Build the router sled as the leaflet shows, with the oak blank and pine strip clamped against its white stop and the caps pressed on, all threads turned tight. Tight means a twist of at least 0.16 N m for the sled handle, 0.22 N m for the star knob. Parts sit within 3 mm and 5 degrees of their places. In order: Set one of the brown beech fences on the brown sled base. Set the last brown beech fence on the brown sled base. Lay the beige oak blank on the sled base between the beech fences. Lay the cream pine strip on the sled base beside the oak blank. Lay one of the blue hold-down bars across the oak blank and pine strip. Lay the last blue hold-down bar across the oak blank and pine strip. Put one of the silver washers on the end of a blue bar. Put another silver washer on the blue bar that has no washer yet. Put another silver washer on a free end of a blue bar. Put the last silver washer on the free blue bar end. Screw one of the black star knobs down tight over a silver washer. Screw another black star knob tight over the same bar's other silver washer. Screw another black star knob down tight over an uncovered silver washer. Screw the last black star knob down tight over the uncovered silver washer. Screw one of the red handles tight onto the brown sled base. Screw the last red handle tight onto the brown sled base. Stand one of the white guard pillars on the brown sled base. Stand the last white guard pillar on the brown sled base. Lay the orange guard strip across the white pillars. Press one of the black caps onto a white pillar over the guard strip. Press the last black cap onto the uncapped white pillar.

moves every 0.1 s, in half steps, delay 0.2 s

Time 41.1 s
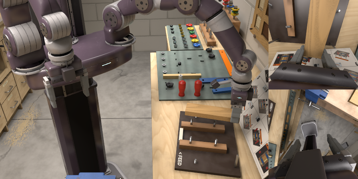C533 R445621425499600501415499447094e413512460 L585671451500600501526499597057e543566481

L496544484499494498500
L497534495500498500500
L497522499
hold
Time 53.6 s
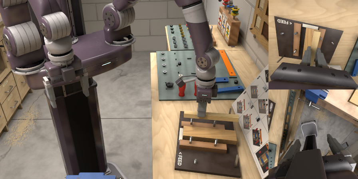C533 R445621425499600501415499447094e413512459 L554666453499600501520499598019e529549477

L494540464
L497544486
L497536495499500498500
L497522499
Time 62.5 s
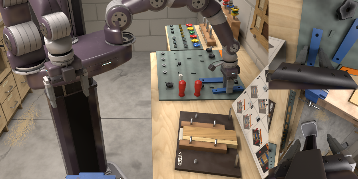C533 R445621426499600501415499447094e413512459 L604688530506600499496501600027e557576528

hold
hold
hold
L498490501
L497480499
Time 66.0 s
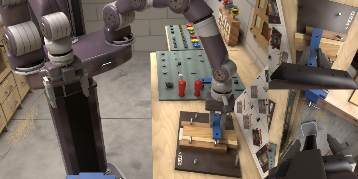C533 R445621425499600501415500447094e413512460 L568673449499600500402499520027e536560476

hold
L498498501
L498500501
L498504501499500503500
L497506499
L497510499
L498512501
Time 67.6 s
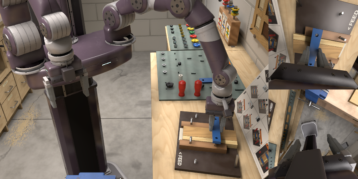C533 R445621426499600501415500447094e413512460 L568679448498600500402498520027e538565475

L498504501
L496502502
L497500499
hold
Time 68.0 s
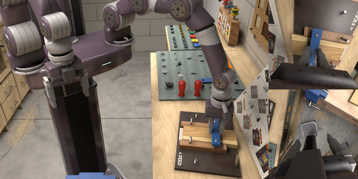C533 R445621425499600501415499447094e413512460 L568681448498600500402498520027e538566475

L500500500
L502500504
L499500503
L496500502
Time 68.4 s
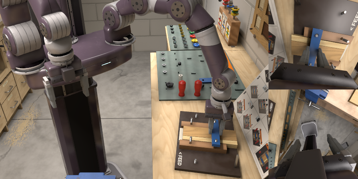C533 R444621425499600501415500447094e413512460 L568681448498600500402498520027e538567475

hold
hold
L498496501
hold
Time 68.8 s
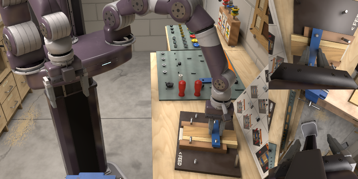C533 R445621425499600501415500447094e413512460 L568682448498600500402498520027e538567475

hold
L498500501
L498504501
L498506501
L498504501
L498502501
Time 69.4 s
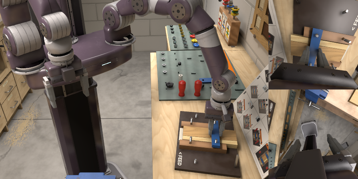C533 R445621425499600501415500447094e413512460 L568683448498600500402498520027e538568475

hold
hold
L498498501500500500517
hold
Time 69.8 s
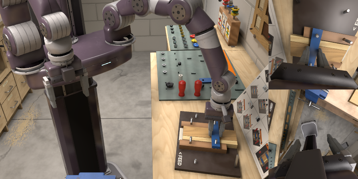C533 R444621426499600501415500447094e413512460 L568683448498600500402498520027e538569474

hold
hold
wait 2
L496490502
L496482502
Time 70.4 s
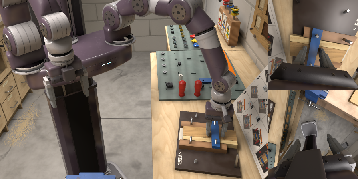C533 R445621426499600501415500447094e413512460 L568684448498600500402498520044e538569474

L500470512500502500500
L504462523500508500504
L509462545500514500500
L512468568500522500500
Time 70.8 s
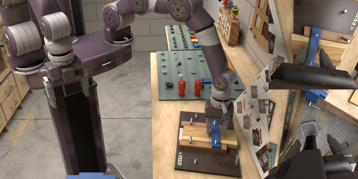C533 R445621425499600501415500447094e413512460 L568679450498600500402498522046e538563477

L516474587500530500500
L521480596502534499500
L523486599503536501500
L524488603503538501500
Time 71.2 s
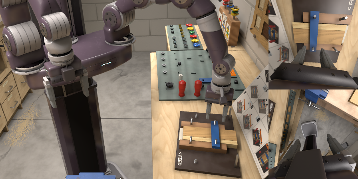C533 R444621426499600501415500447094e413512460 L571673465499600500408499539048e541555487

L524490603502542499500
L524492603503542501500
L525494605505544502500
L525496605508544502500
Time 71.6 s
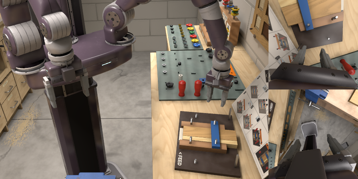C533 R445621426499600501415500447094e413512459 L577671487499600500424499565048e546552501

L524500606513544507500
L524502606515544507500
L526504606518544508500
L526508606522544506500
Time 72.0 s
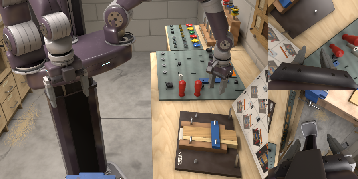C533 R445621426499600501415500447094e413512459 L583670510496600507450492586048e549554513

L525510607521542505500
L523510604520540503500
L522510595519534501500
L519510581516528500500
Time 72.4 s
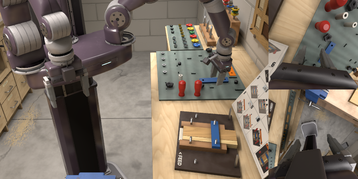C533 R445621426499600501415500447094e413512459 L589673533495598521480478596048e553559523

L514508559512522500500
L509504536507514501500
L502500517
hold
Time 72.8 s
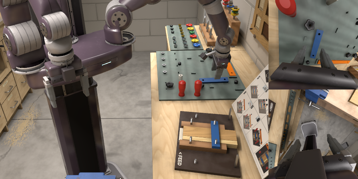C533 R445621426499600501415500447094e413512459 L592675548499595530499470595048e554563528

L498498501
hold
L498498501502500499500
hold
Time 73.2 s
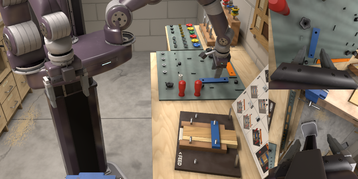C533 R445621426499600501415500447094e413512459 L593675549500595531501469595048e554563528

hold
hold
hold
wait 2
L497508504
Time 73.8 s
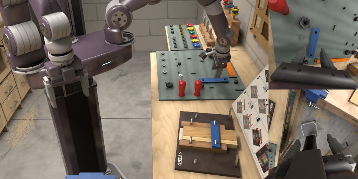C533 R445621426499600501415499447094e413512459 L593675549500595532501468595048e554563528

L498520508
L498534513497502499500
L499542514
L499540514
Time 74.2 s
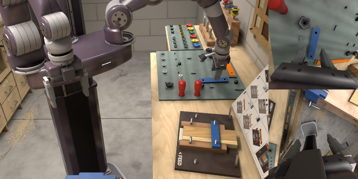C533 R445621426499600501415500447094e413512459 L593680551500595531501469595048e555567530

L498532513
L498520508
L497510504
hold
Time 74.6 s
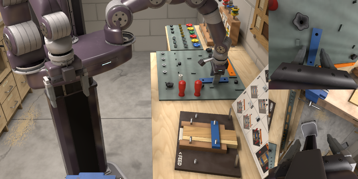C533 R445621426499600501415499447094e413512459 L593688553500595531501469595048e556573532

hold
hold
L498498501500500500460
L498498501500500500460
L497498499500500500460
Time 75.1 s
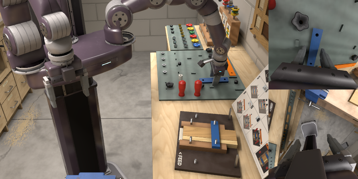C533 R445621426499600501415499447094e413512459 L593688554500595531501469595048e556574532

L497496499500500500490
L497496499500500500490
L498498501500500500490
hold
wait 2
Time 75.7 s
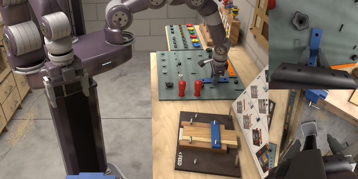C533 R445621426499600501415499447094e413512459 L593688554500595531501469595027e556574532

hold
L497490499
L497478499
L496462497
L493450492500498500500
L487440480496492500500
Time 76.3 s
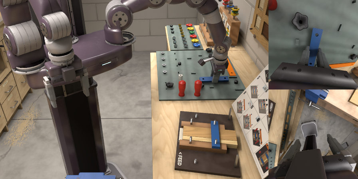C533 R445621426499600501415499447094e413512459 L593684553500595531501469595027e555570531

L482432467490486499500
L474432448486480499500
L465436432481476499500
L460450419478470498500
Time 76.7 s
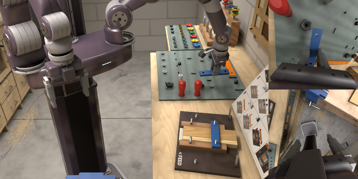C533 R445621426499600501415499447094e413512459 L590671546499597525492475597027e551557529

L458464411477466496500
L456482408477466495500
L453494402478464494500
L452502401483462493500
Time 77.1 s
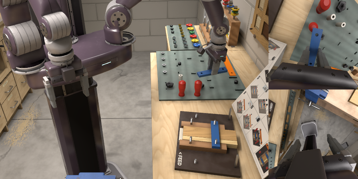C533 R445621426499600501415499447094e413512459 L581663528498600509468491594027e546546523

L452504401486462496500
L452506403493462499500
Re500502500 L452508403496460500500e491496434
L452506403497460499500
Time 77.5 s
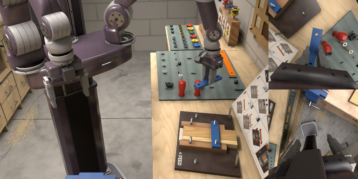C533 R445621426499600501415499447094e413512459 L571664507500600501443499582027e542543512

L450508404498462501500
L450508404498462501500
L452506403497462499500
L452506403497462499500
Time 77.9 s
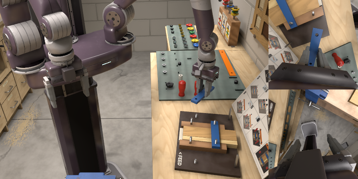C533 R445621425499600501415499447094e413512460 L561666486500600501421499562027e538544497

L453506405496462502500
L452508408496464502500
L454510411497466499500
L462512427497470499500
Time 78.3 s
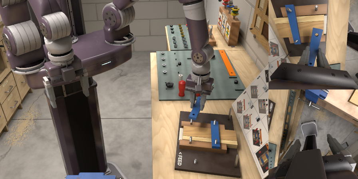C533 R445621425499600501415499447094e413512460 L552668466500600501407499537027e531546483

L472516445498478501500
L482516467498488501500
L491512487498494501500
L496506497
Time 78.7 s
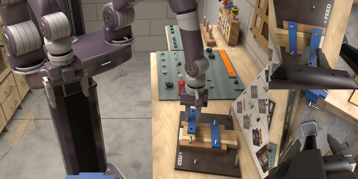C533 R444621425499600501415500447094e413512460 L546672453500600500402500522027e527550474

hold
hold
hold
hold
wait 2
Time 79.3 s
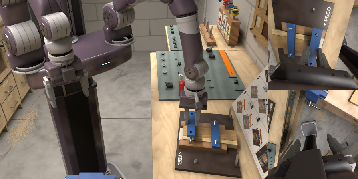C533 R444621425499600501415500447094e413512460 L545673453499600500402499521027e527551474

L498498501501500497500
L500500500
L501504502502500499500
L501506502
L499510503
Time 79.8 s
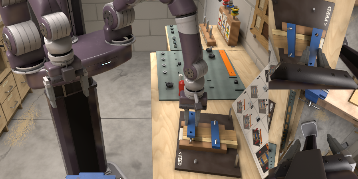C533 R444621425499600501415500447094e413512460 L546673453500600500402500521027e527552473

L499514503
L498512501
L498506501
L498502501
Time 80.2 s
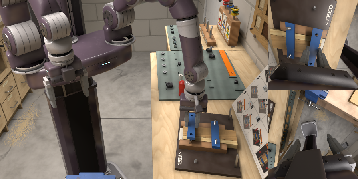C533 R445621425499600501415500447094e413512460 L546676453500600501402500521027e528554472

hold
hold
L498504501
L498512501
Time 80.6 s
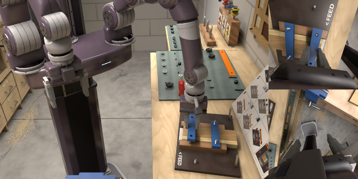C533 R444621425499600501415500447094e413512460 L546677453500600501402500521027e528555472

L498514501
L498510501
L497506504
hold
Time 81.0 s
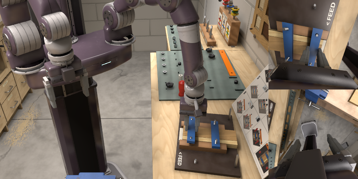C533 R445621425499600501415500447094e413512460 L546680453500600501402500521027e529557471

L498498501
L499498498
hold
L501498502
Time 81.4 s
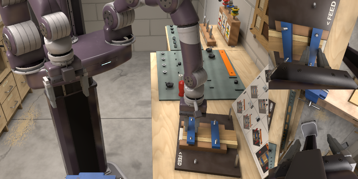C533 R444621426499600501415500447094e413512460 L546681453500600501402500521027e529558471

L499500503
L498500501
hold
L498498501
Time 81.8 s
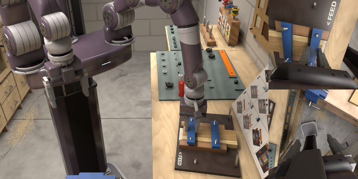C533 R444621425499600501415500447094e413512460 L546681453500600501402500521027e529558471

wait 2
L498500501
L498504501
L498506501
L498506501
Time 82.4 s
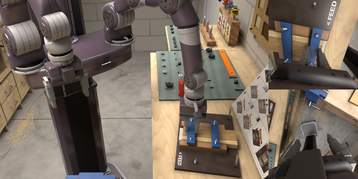C533 R444621425499600501415500447094e413512460 L546682453500600501402500521027e529559471

hold
hold
hold
L498498501500498500517
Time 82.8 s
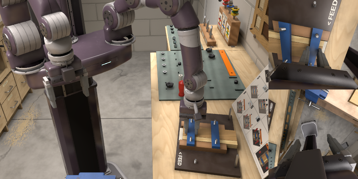C533 R444621425499600501415500447094e413512460 L546683453500600501402500521027e529560471

hold
hold
hold
hold
hold
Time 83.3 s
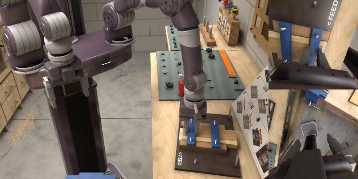C533 R444621425499600501415500447094e413512460 L546683453500600501402500520044e529560471

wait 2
L499490503
L500480504
L502468512
L506458528
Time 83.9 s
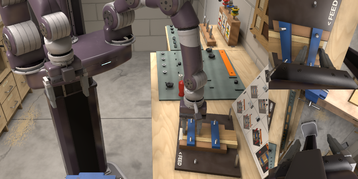C533 R445621425499600501415500447094e413512460 L546682453500600501402500520044e529558471

L513456552
L520458574500498500500
L525466591
L525476600500498500500
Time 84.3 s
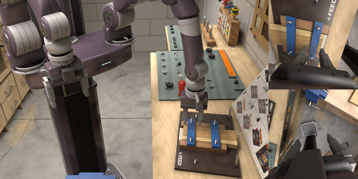C533 R444621425499600501415500447094e413512460 L548673461500600500402500520044e531549480

L525482605502496499500
L523486608502496499500
L518486609
L516484608501496502500
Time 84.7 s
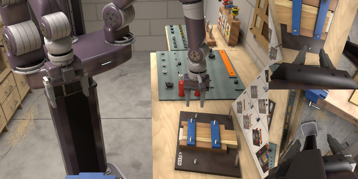C533 R445621426499600501415500447094e413512460 L554668483501600500402501517044e536543495

L512484610
L510486613502496499500
L502490613502496499500
L499492610502496499500
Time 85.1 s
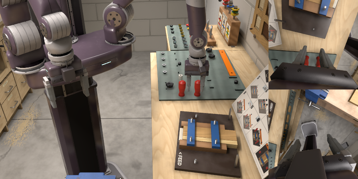C533 R445621426499600501415500447094e413512459 L558665506500600499401500515044e539540513

L493496611503496501500
L488500611
L484506612502496499500
L480512609502496499500
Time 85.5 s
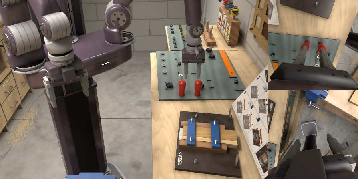C533 R445621426499600501415500447094e413512459 L557664530500600499401500512044e538539531

L475516607503496501500
L471516605
L468518604503498501500
L464518604503496501500
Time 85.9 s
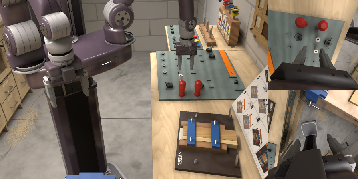C533 R445620426499600501415500447094e413512459 L553667553500600499400500510044e536542549

L459518604
L458516603502498499500
L458516603502496499500
L456516599
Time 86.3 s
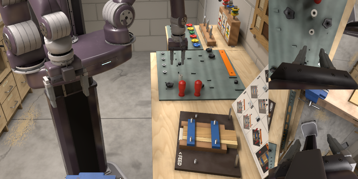C533 R445620426499600501415500447094e413512459 L546671575500600499400500508044e529547565

L457514592503498501500
L462512580
L472508557503498501500
L483504535
